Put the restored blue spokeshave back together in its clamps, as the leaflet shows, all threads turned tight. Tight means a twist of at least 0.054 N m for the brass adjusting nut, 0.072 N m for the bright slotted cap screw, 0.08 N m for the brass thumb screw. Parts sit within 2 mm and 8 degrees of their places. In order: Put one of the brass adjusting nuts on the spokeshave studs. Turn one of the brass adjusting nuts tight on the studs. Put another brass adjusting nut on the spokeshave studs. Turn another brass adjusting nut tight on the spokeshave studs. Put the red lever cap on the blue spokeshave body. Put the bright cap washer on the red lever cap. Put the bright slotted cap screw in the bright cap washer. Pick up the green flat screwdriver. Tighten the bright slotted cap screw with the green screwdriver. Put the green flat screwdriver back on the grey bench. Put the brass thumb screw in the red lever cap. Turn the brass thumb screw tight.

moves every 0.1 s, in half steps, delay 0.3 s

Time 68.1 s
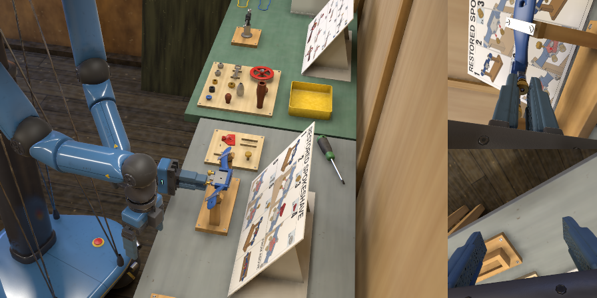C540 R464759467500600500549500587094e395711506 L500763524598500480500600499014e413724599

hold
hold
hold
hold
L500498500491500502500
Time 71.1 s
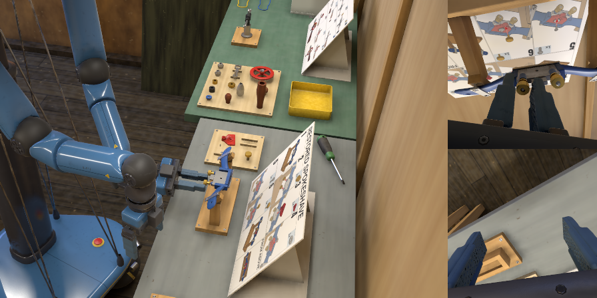C540 R464759467500600500549500587094e395711506 L500763525598501481519475595021e413724599

L500500500393500519500
L500500500436500512500
L500500500478500504500
hold
hold
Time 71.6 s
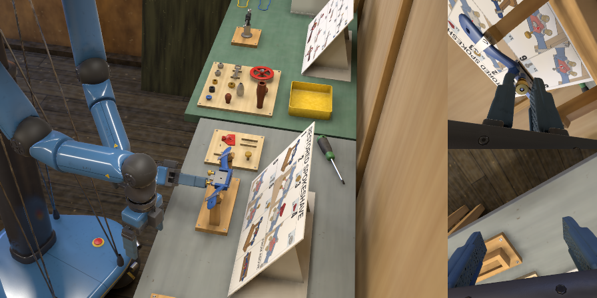C540 R464759467500600500549500587094e395711506 L500763524598501480513571569021e413724599

L500498500502500499489
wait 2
L498500501
L498500501507500499500
L498500501549500492494
L498500501593500483504
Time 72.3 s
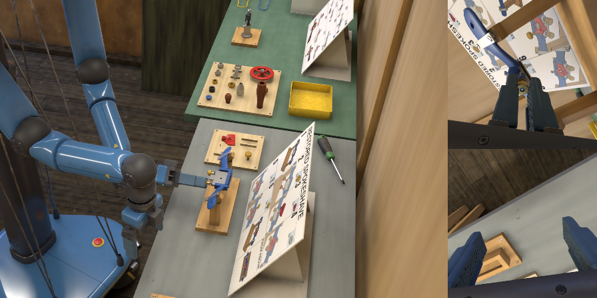C540 R464759467500600500549500587094e395711506 L500763524598501480513574566015e413724599

L498500501611500480500
L498500501612500479500
L500500500612500479500
L499500498614500480500
L499500498615500479500
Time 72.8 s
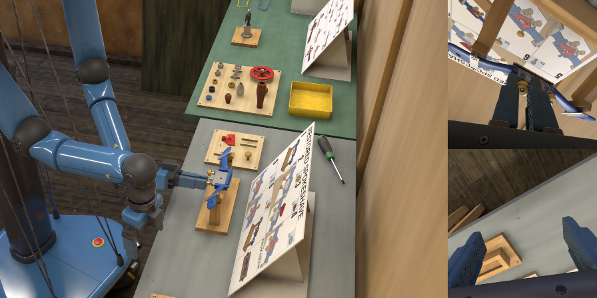C540 R464759467500600500549500587094e395711506 L500763525598501481519523596014e413724599

L499500498615500479500
L499500498615500479500
L499500498614502480500
L499500498614500480500
L499500498615500479500
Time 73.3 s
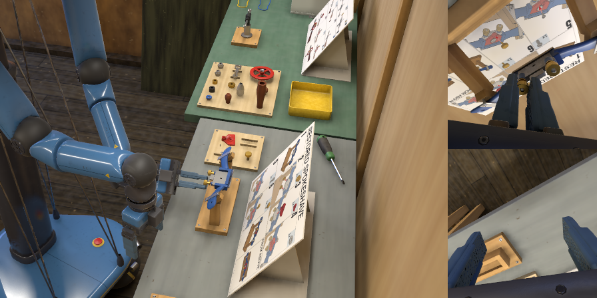C540 R464759468500600500549500587094e395711506 L500763525598500482512422562014e413724599

L499502498615502479500
L499502498614502480500
L499502498614500480500
L499502498615500479500
L499502498614500480500
